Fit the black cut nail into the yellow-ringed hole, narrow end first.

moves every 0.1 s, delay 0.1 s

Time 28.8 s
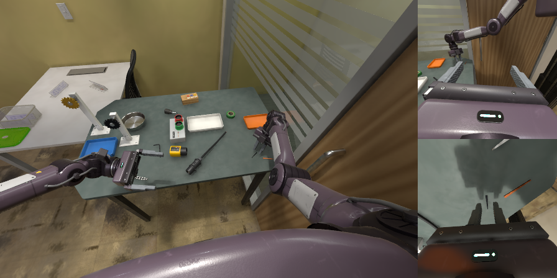C552 R569681369479596480570500429026e559609294 L458623312599508494493509401110e373565249 E489552

R500498498
hold
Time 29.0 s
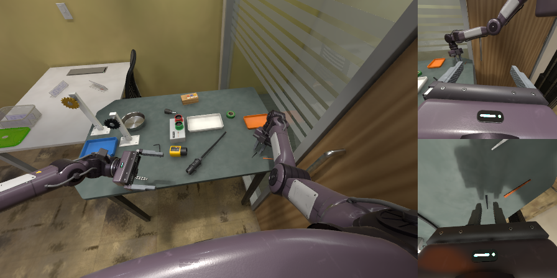C552 R568681369479596480570500429026e558609293 L458623312599508494493509401110e373565249 E489552

hold
R501500499
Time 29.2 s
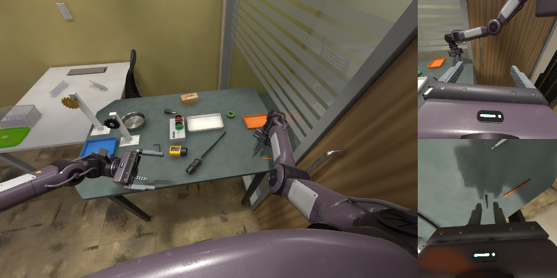C552 R568681369479596480570500429026e558609293 L458623312599508494493509401110e373565249 E489552

R501503499
R501504499
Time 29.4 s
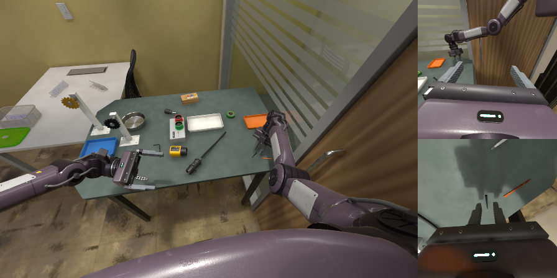C552 R569681369479596480570500429026e559609294 L458623312599508494493509401110e373565249 E489552

R500505499
R500504499500501499500
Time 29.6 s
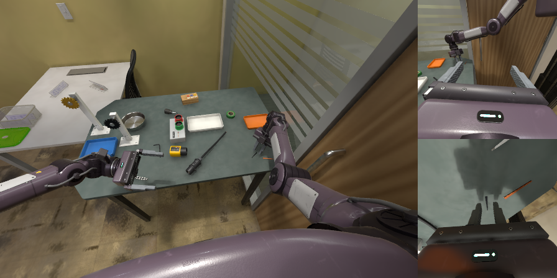C552 R569683369479596480570500429026e559608294 L458623312599508494493509401110e373565249 E489552

R501504499
R501505499
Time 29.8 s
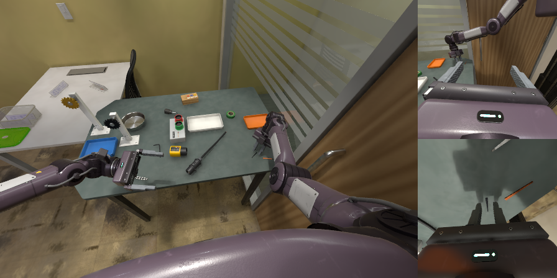C552 R569684369480596480570500428026e559608294 L458623312599508494493509401110e373565249 E489552

R500504500
R500504499
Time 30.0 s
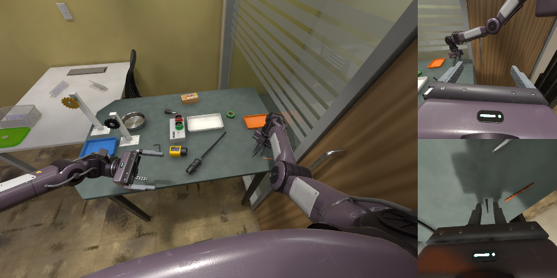C552 R569685369480596479570499428026e559608295 L458623312599508494493509401110e373565249 E489552

R501503499
R501503498
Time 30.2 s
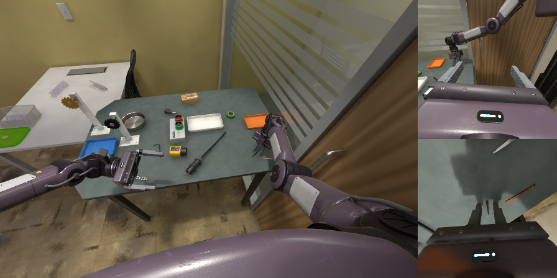C552 R569686369480596479570500428026e560607295 L458623312599508494493509401110e373565249 E489552

R500502498
R500502498
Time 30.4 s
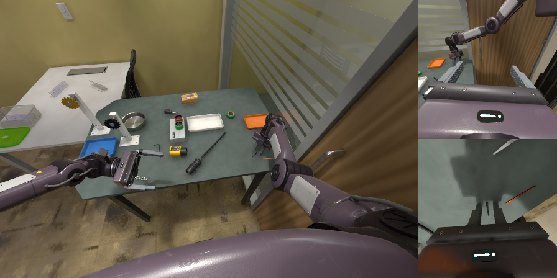C552 R569687369480596480570500428026e560607296 L458623312599508494493509401110e373565249 E489552

R500502498
R500499498
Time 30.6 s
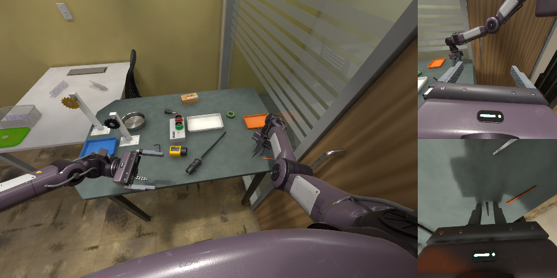C552 R569687370480596480570500428026e560606297 L458623312599508494493509401110e373565249 E489552

hold
hold
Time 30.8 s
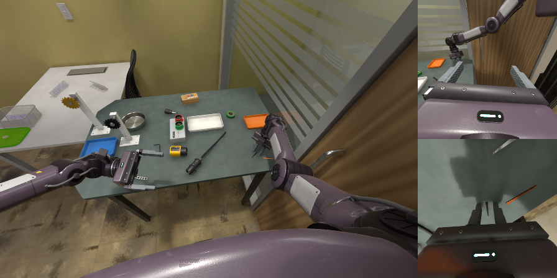C552 R569687369480596480570500428026e560607296 L458623313599508494493509401110e373565249 E489552

hold
hold
hold
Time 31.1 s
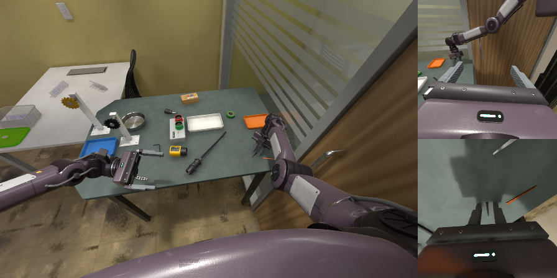C552 R569687369480596480570500428026e560607296 L458623312599508494493509401110e373565249 E489552

R500499498500500500474
hold
hold
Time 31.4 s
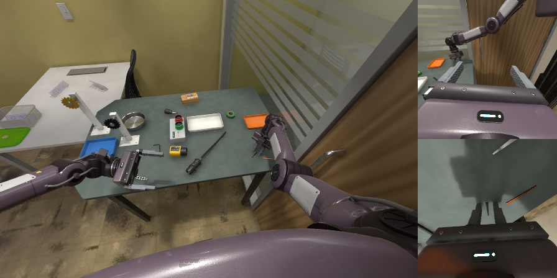C552 R569687369480596480570500428020e560607296 L458623312599508494493509401110e373565249 E489552

hold
hold
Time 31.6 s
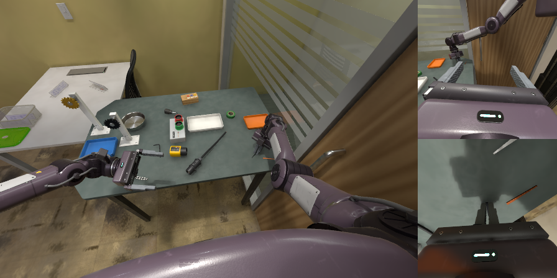C552 R569687369480596480570500428005e560607296 L458623312599508494493509401110e373565249 E489552

hold
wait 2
R501485499502500499500
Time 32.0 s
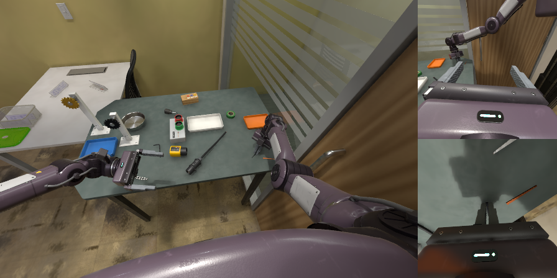C552 R569687369480596480570500428005e560607296 L458623312599508494493509401110e373565249 E489552

R501472498505499498500
R500469497510496495500
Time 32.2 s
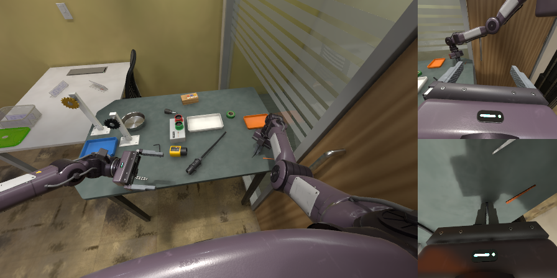C552 R569685369480596481570500428005e559608294 L458623312599508494493509401110e373565248 E489552

R500471497516494492500
R501473497520493491500
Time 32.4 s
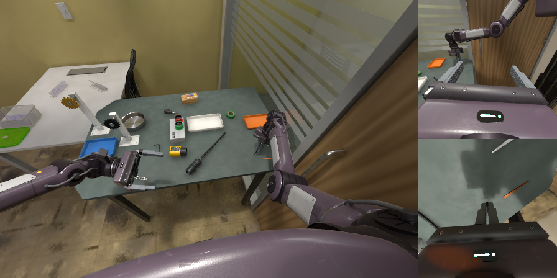C552 R569677369486599490573503431005e556616283 L458623312599508494493509401110e373565248 E489552

R501474497523492489500
R501475496526491487500
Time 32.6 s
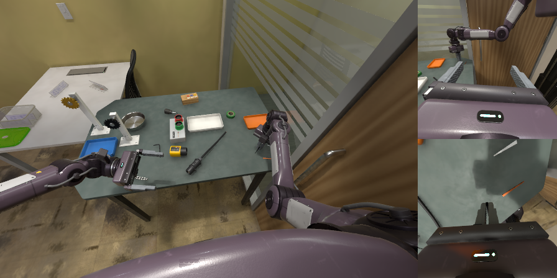C552 R570671369494600506577508436005e555621273 L458623312599508494493509401110e373565249 E489552

R500476496528490486500e524515447
R500477496529490486500e540507447
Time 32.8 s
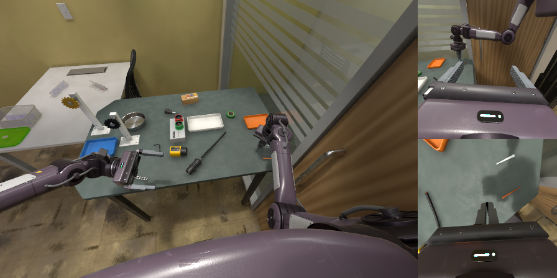C552 R570665368504596526582511444005e560625261 L458623312599508494493509401110e373565249 E489552

R499478494529490486500e555497449
R498478493528490487500e569484457
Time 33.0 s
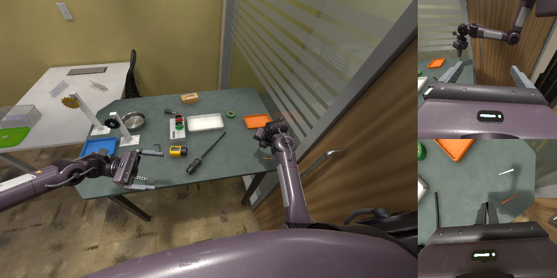C552 R569660367513588546587512453005e571625249 L458623313599508494493509401110e373565249 E489552

R496479492528490487500e574472470
R494480490529489487500e563467482
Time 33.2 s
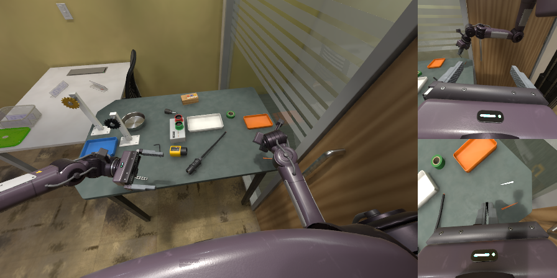C552 R569656366517578560591512460005e579622245 L458623313599508494493509401110e373565249 E489552

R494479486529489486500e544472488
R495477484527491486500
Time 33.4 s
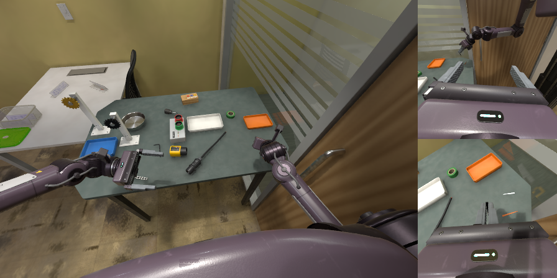C552 R567652365518562577595510470005e593615240 L458623313599508494493509401110e372565250 E489552

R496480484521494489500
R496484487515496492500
